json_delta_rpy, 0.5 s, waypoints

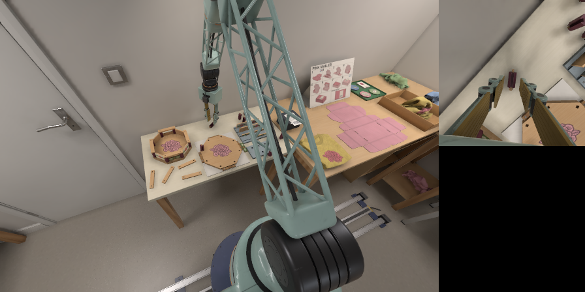R 850 -70 64, 0 0 -100, -81 -59 0, 40. Camera 51 182 807, 59 -23 -78, -36 -93 0

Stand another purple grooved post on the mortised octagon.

{"arm": {"position": {"x": -0.3, "y": -0.2, "z": -37.8}, "rotation": {"roll": 0.0, "pitch": 0.0, "yaw": 1.5}}}
